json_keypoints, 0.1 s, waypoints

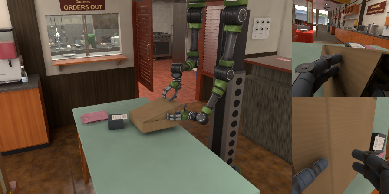R 438 -4 191, 59 2 -80, 80 2 59, 40, tips 0 -29 145, 12 27 147, -12 27 146. L 503 141 119, 95 -31 1, -31 -95 3, 0, tips 0 10 145, 12 -5 146, -12 -9 147. Base. Camera 1193 1477 805, -34 -87 -34, -93 37 -2
{"right": {"points": [366.5, -5.9, 287.6, 413.8, -4.5, 173.4, 461.7, -3.5, 208.7], "thumb": [0.0, -29.3, 145.1], "index": [11.5, 27.3, 146.9], "middle": [-11.5, 27.3, 146.3]}, "left": {"points": [389.3, 178.4, 118.2, 500.2, 131.4, 119.2, 506.5, 150.4, 118.5], "thumb": [0.0, 9.7, 145.0], "index": [11.5, -5.5, 146.5], "middle": [-11.5, -8.8, 147.3]}, "base": [0.0, 0.0, 0.000]}

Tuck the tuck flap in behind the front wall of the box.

{"right": {"points": [377.1, -6.6, 274.6, 422.4, -5.4, 158.7, 474.9, -4.2, 197.8], "thumb": [0.0, -35.4, 146.2], "index": [11.5, 27.4, 146.8], "middle": [-11.5, 27.4, 146.2]}, "left": {"points": [388.8, 178.0, 117.5, 499.9, 131.6, 119.6, 506.0, 150.6, 118.7], "thumb": [0.0, -1.2, 140.0], "index": [11.5, -2.3, 145.3], "middle": [-11.5, 1.0, 143.2]}, "base": [0.3, 0.3, 0.000]}
